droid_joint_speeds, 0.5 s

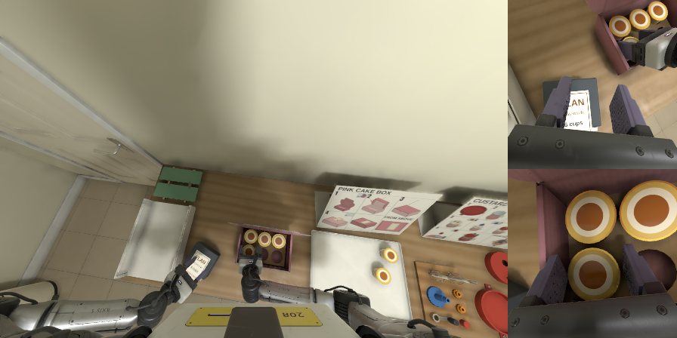R joints -7 14 -81 91 -47 -71 -78, 147 20 58, 65 6 -76, -6 -99 -14, 69. L joints 0 68 -95 131 -58 -44 -96, 102 212 202, 52 -49 -70, -69 -73 0, 50. Torso joints 749. Base. Head 0 69. Camera 216 0 932, 36 0 -93, 0 -100 0

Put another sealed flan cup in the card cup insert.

[-0.09, 0.16, 0.01, 0.43, -0.01, -0.23, -0.15, 0.26, 0.00, 0.00, 0.00, 0.00, 0.00, 0.00, 0.00, 0.47, 0.000, 0.000, 0.000, 0.000, 0.00, 0.00]
